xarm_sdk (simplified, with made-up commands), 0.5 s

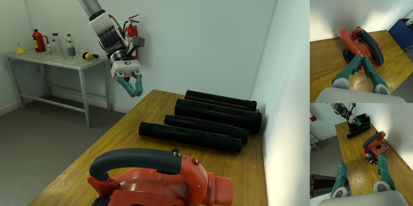R 429 -154 596, 26 79 -56, 96 -23 13, 72. L 562 254 428, 66 -50 -55, -57 -82 6, 0. Camera 792 -180 648, -33 82 -46, 92 38 2
right.set_servo_cartesian([429.2, -153.6, 595.7, 167.1, -55.3, 87.1])
right.set_gripper_position(850)
left.set_servo_cartesian([562.4, 253.8, 428.3, 173.7, -56.2, -29.7])
left.set_gripper_position(0)

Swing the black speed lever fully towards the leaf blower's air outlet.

right.set_servo_cartesian([429.2, -153.5, 595.6, 167.0, -55.3, 87.2])
left.set_servo_cartesian([644.1, 204.9, 394.5, 179.9, -52.6, -42.0])
